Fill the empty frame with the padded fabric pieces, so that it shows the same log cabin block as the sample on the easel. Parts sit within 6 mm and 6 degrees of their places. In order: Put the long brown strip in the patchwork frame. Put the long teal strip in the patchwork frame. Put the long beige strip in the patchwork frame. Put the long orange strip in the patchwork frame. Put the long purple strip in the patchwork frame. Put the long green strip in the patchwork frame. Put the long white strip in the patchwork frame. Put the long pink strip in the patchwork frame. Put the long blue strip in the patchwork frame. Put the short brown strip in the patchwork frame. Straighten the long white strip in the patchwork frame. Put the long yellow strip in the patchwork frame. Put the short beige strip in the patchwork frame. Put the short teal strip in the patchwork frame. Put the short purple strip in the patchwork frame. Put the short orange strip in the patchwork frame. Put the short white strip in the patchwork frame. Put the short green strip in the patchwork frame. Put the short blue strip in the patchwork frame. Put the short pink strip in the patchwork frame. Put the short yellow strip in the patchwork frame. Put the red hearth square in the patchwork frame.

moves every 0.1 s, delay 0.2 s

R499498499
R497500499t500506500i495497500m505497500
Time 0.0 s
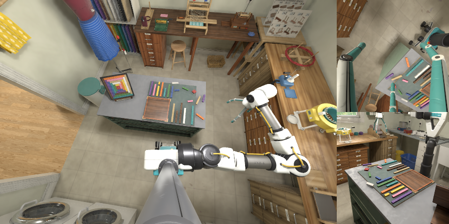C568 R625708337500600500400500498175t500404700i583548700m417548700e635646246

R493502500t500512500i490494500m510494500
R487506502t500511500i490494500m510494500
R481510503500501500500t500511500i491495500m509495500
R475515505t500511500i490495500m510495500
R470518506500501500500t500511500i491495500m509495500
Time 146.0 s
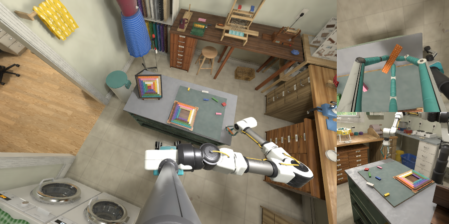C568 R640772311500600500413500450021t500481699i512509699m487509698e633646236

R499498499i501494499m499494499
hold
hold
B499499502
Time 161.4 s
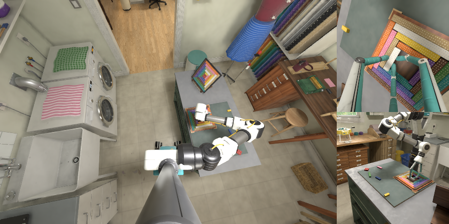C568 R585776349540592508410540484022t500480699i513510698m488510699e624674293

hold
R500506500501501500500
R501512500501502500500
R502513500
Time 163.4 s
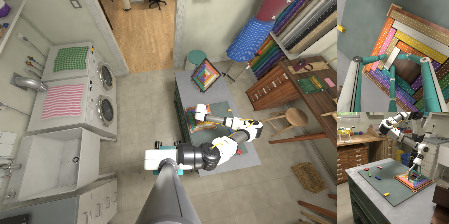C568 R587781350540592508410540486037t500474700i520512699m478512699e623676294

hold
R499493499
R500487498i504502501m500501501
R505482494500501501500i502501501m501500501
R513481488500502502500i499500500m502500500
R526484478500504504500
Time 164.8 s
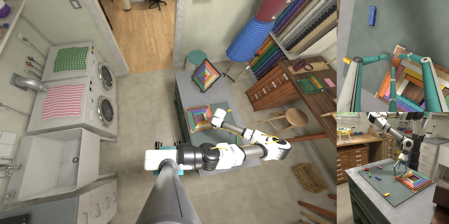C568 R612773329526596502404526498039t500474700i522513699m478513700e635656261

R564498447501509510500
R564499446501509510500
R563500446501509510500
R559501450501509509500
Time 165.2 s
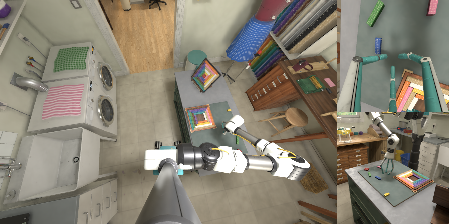C568 R633774312515599499401515507039t500474700i522513699m478513700e634645241

R552503456501508508500e495493483
R539505467501506506500
R527507477501504504500
R514505488
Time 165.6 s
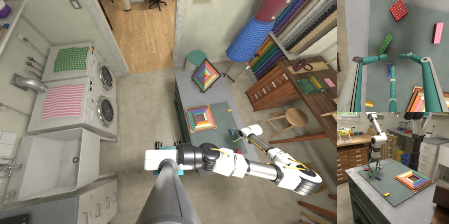C568 R650774297505600499401505516039t500474700i522513699m478513700e632638230

hold
R501500498
hold
hold
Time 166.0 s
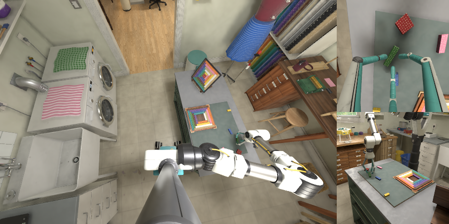C568 R658776290500600501402500521039t500474700i522513699m478513700e631638229

hold
hold
hold
R499500501
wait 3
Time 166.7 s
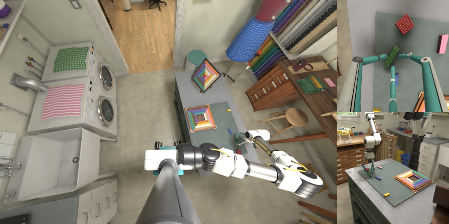C568 R659777290500600500402500521039t500474700i522513699m478513700e631638229

hold
R499506501
R499513501
R499516501
R499513500t500503500i498499500m502498500
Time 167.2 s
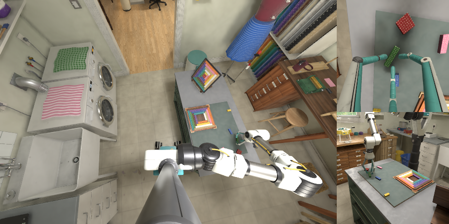C568 R659778290500600500402500521039t500474700i522513699m478513700e631638230

R498508500t500505500i496498500m504497500
Rt500505500m504497500
Rt500505500i496498500m505498500
Rt500505500i496498500m505498500
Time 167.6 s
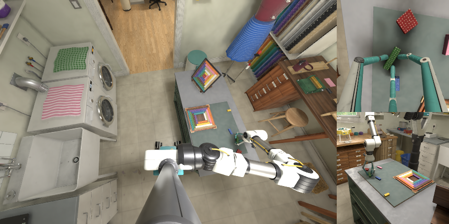C568 R659782290500600500402500521032t500478700i520511699m481511700e632640233

Rt500500499m501500500
Rt500504499i497497499m504497499
Rt500508497i493495497m508494496
R499498500i492495497
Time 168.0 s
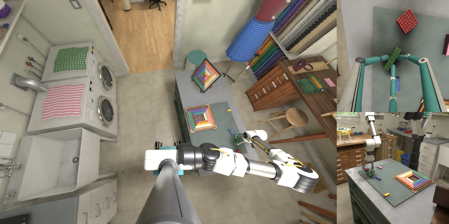C568 R659782290500600500402500521027t500480700i517510700m483511700e632640233

R499492500t500508498
R498485500i497495499m503495499
R492476504499496499500i499495499
R484472509499491498500i499494499m502495500
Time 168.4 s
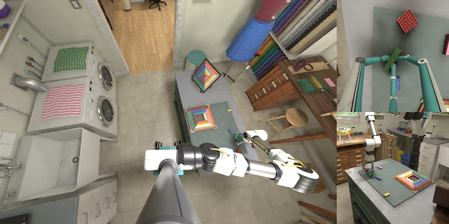C568 R659782290500600500402500521020t500482699i512510698m488509697e632640233

R471473520499482497500e498496493
R458478528500474495500
R447485537500467494500i499494499m501494499
R440491542501462493500
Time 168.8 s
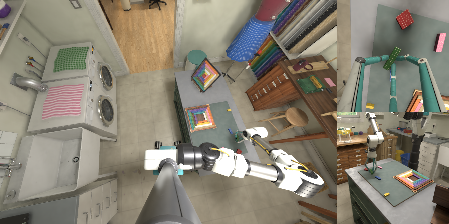C568 R653773294503600500400503508020t500481699i512509698m488509699e631637230

R436495545502459492500
R434498545503458492500i496496499m504495498
R433499545504458493500e507519528
R433499545505458494500
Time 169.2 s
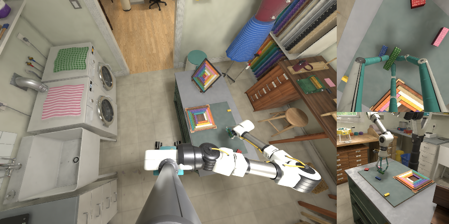C568 R635771308510599503406511467020t500481700i513509698m488509699e632639234

R435499544506458494500
R435499544507458495500
R436499544507458495500
R436499544508457496500
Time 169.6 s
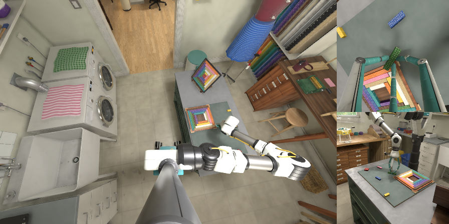C568 R617771321514598513429519432020t500481699i512510698m489509698e635645244

R437500544508457497500
R438502543508458498500i497494498
R442505540508461499500
R449508536508466500500
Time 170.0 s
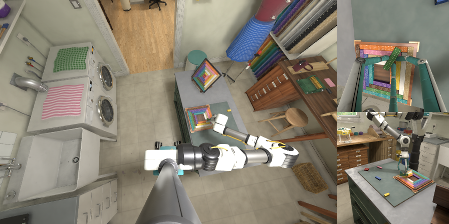C568 R594771339508596528475529407020t500481699i512509698m489509698e635653255

R461510528506474501500
R473511518504481501500
R484508510
Ri497496498
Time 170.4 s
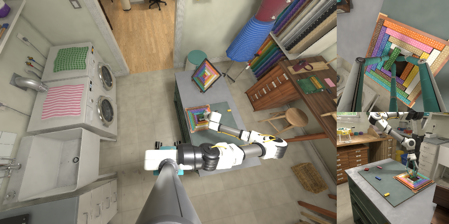C568 R578774351496593535510536407020t500481700i512509698m489509698e634661265

hold
hold
R499499499501500500500
hold
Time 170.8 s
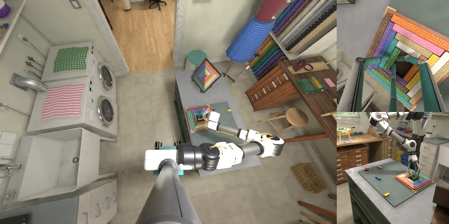C568 R575775353494593536516537408020t500481699i512509698m489509698e633663268

hold
hold
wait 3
R500498498
hold
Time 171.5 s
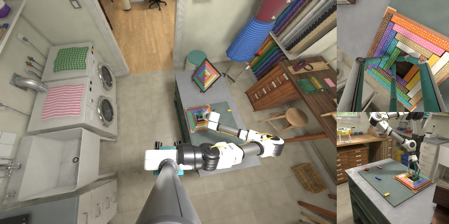C568 R575776353493593537516538409020t500481699i512509698m489509698e633663268

hold
hold
hold
R498505500500499500500
R497511500500498501500
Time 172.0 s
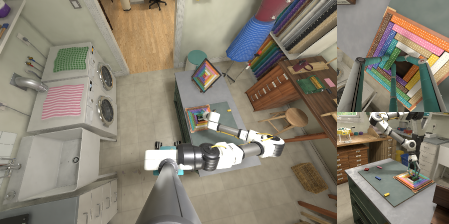C568 R575775352493593537516538409020t500481699i512509698m489509698e634663268

R497513501
R498511502
R498507502
R498503502t500506498i498496499m503496498
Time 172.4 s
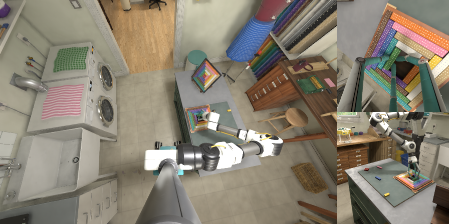C568 R575778353492593537517538409020t500481699i512509698m489509698e633664269

R498501501t500502500i499499500m501499500
Rt500499500i501500500m499500500
Rt500499500i501501500m499500500
R499499500t500498500i502501500m498501500
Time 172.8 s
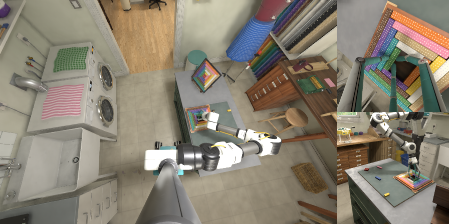C568 R574780354492593537517538409021t500480700i512510698m489510698e633665270

Rt500498500i503501500m497501500
Rt500495499i505502500m493503500
Rt500497500i506502501m493502501
Ri506501501m494501501
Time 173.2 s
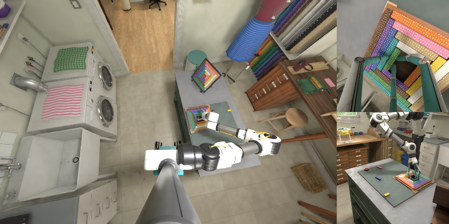C568 R574780354492593537517538409027t500477700i515511698m486511698e633665270

hold
hold
Rm499500500
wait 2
R499493499
R500486498499501500500
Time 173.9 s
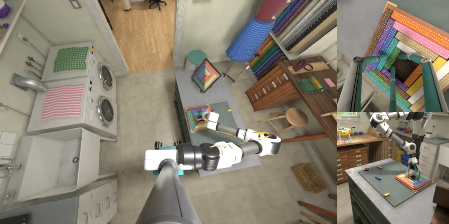C568 R574780354492593537517538409037t500475700i521513699m478513699e633665270

R505482495499503500500
R511482491498507499500
R523485484496514499500
R535488478494521499500
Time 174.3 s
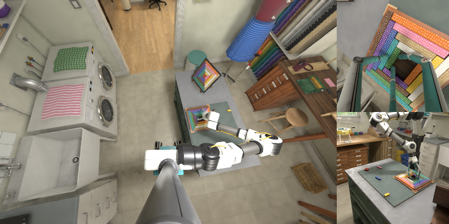C568 R575777353492593536516537409037t500475700i521513699m478513699e633664269

R546491472492527500500
R554493468491531500500
R558495466491534501500
R560497465491535502500
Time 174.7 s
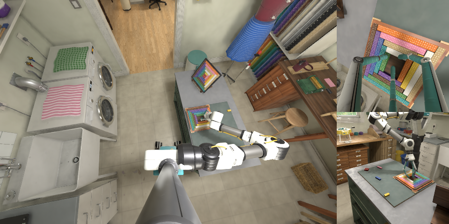C568 R586774347500595532497532405037t500475700i521513699m478513699e635658263

R560498465491535503500
R561498465491535503500
R561498464491535504500e500485473
R561498464492534505500e498489474
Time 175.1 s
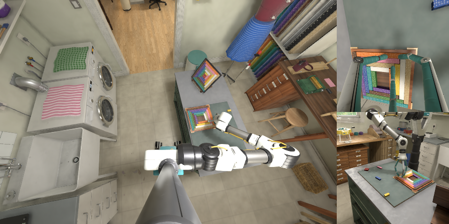C568 R606773336507598520461522411037t500475700i521513699m478513699e635651254

R561498464493534506500
R561500465493534506500
R557502467494532506500
R551504471495529506500
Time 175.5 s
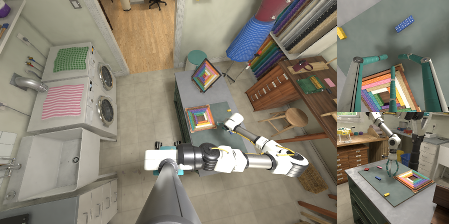C568 R624773325508599509432512428037t500475700i521513699m478513699e635646245

R538506477497522505500
R527506484498515503500
R514505491499508501500
R506502495
